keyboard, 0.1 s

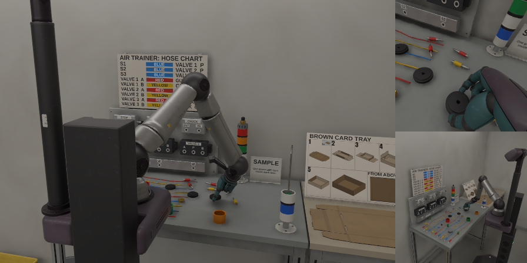R 84 604 1343, -42 90 10, 22 0 97, 30, tips 15 14 125, 15 74 125, 6 45 63, -10 42 56, -22 41 51. Base. Camera 641, 0 24 97, 100 -1 0

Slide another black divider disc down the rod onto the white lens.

> d8 r20 s7 e1 x15 thumb 0 -1 0 index 0 1 0 middle 0 0 2 little 0 0 2
